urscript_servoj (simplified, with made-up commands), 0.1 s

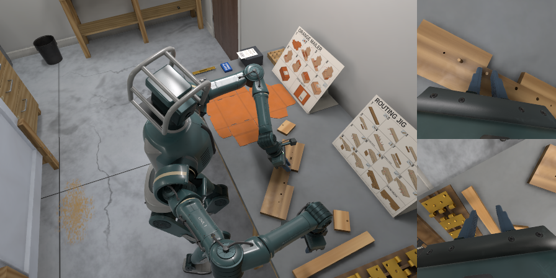R joints 121 59 -124 95 -75 83 22, 471 -350 149, 0 -1 -100, -15 99 0, 41. L joints 97 22 -116 110 -124 64 -86, 483 46 34, 49 -6 -87, -11 -99 0, 20. Torso joints 356. Base. Camera 228 -740 1176, -7 65 -76, 100 1 -8
right: servoj([2.1137, 1.0239, -2.1621, 1.6637, -1.3112, 1.4407, 0.3867])
right: rq_move(160)
left: servoj([1.6982, 0.3863, -2.0314, 1.9136, -2.1729, 1.1146, -1.4952])
left: rq_move(208)
set_torso([0.356])
set_base([0.000, 0.000, 0.0000])

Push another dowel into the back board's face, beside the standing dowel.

left: servoj([1.7250, 0.3948, -2.0155, 1.9249, -2.1343, 1.1262, -1.5157])
